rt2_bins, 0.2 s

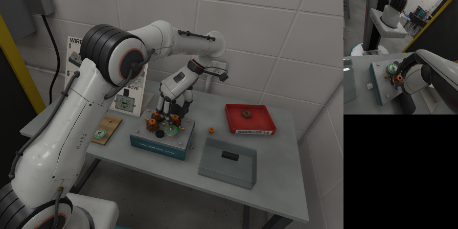R 532 -228 125, -2 -2 -100, -57 82 0, 29, tips 21 42 177, 34 92 178, 9 91 177, -14 57 94, -30 55 84. Base. Camera -70 -294 699, 72 10 -68, 18 -98 4

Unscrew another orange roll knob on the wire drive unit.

0 128 128 127 129 129 113 200 128 128 128 128 128 128 128 128 128 128 128 128 128 128 128 128 128 128
